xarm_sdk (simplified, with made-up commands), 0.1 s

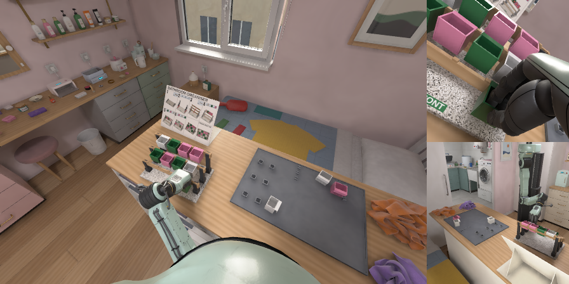R 425 316 104, 13 2 -99, 99 -10 13, 0, tips 20 45 148, 31 63 150, 9 64 150, -13 51 67. Base. Camera 105 28 845, 64 24 -73, 35 -94 0
arm.set_servo_cartesian([424.9, 315.9, 103.7, 172.7, -1.7, 84.4])
arm.set_gripper_position(0)
arm.move_thumb(19.5, 44.8, 148.4)
arm.move_index(31.0, 63.2, 150.3)
arm.move_middle(8.7, 63.6, 149.9)
arm.move_ring(-13.4, 51.4, 67.2)
base.move(0.0, 0.0, 0.0)

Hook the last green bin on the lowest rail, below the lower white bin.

arm.set_servo_cartesian([424.8, 315.9, 103.8, 172.7, -1.7, 84.4])
arm.move_thumb(19.4, 44.7, 148.1)
arm.move_index(31.0, 63.7, 150.0)
arm.move_middle(8.5, 64.3, 149.6)
arm.move_ring(-13.4, 51.0, 67.4)
